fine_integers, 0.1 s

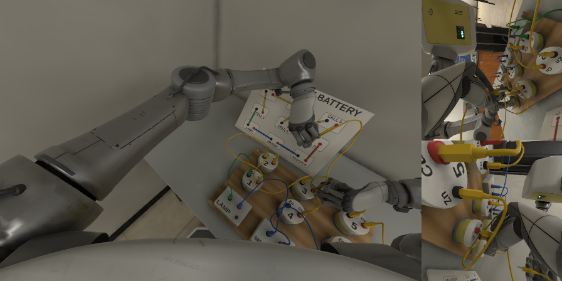R 318 -361 110, 65 52 -56, -62 78 0, 6, tips 17 35 122, 18 67 124, 7 47 76, -11 43 72. L 413 -304 228, -41 -62 -67, 84 -55 0, 0, tips 18 -39 122, 19 -61 123, 7 -48 67, -11 -47 60. Base. Camera 128 -2 617, 59 2 -81, 4 -100 0
31816,-36094,11018,-7267,20665,3815,605,1704,3454,12215,1836,6673,12377,686,4685,7650,-1088,4339,7152,41336,-30437,22847,22531,12218,-10076,0,1788,-3935,12159,1900,-6121,12317,739,-4840,6738,-1060,-4677,6023,0,0,0

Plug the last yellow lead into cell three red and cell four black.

31992,-35684,12132,-7264,20655,3832,262,1704,3754,12115,1836,6373,12278,685,4680,7996,-1086,4344,7178,41327,-30420,22853,22525,12243,-10075,0,1588,-5037,11758,2091,-5038,11758,739,-4842,6779,-1058,-4615,6034,-25,5,2
